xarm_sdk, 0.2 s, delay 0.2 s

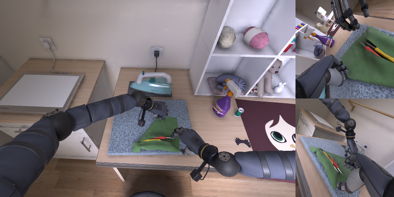R 378 -136 830, 24 26 -94, 81 47 34, 52, tips 15 13 124, 21 81 125, 4 81 125, -13 81 122, -28 83 109. L 547 -63 784, 24 -1 -97, 4 100 0, 0, tips 16 -47 121, 21 -56 125, 4 -55 124, -13 -52 122, -28 -54 109. Base. Head 0 50. Camera 128 0 1447, 64 0 -77, 0 -100 0
right.set_servo_cartesian([378.3, -136.0, 829.9, 159.9, -5.4, 121.9])
right.set_gripper_position(465)
right.move_thumb(15.0, 13.2, 124.4)
right.move_index(21.2, 80.6, 125.4)
right.move_middle(3.7, 80.8, 125.3)
right.move_ring(-12.9, 81.4, 121.7)
right.move_little(-27.7, 83.5, 109.0)
left.set_servo_cartesian([547.3, -63.5, 784.4, 179.9, 13.9, 177.9])
left.set_gripper_position(0)
left.move_thumb(15.9, -47.1, 121.3)
left.move_index(20.8, -55.7, 124.6)
left.move_middle(3.7, -55.2, 124.1)
left.move_ring(-12.5, -52.0, 121.6)
left.move_little(-28.0, -53.8, 109.0)
base.move(0.0, 0.0, 0.0)
head.move(0.0, 50.1)

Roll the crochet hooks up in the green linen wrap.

right.set_servo_cartesian([365.7, -100.1, 819.6, 166.2, -5.9, 109.2])
right.set_gripper_position(478)
right.move_thumb(15.0, 12.2, 124.4)
right.move_index(21.2, 81.6, 125.4)
right.move_middle(3.8, 80.5, 125.3)
right.move_ring(-12.9, 81.2, 121.7)
left.set_servo_cartesian([547.1, -63.8, 784.5, 179.9, 13.9, 177.9])
left.move_thumb(17.0, -53.6, 118.0)
left.move_index(20.2, -49.0, 122.7)
left.move_middle(4.0, -52.9, 123.0)
left.move_ring(-12.5, -52.5, 121.6)
left.move_little(-27.9, -53.8, 109.0)
base.move(-0.1, 0.0, 0.0)
head.move(0.0, 50.0)
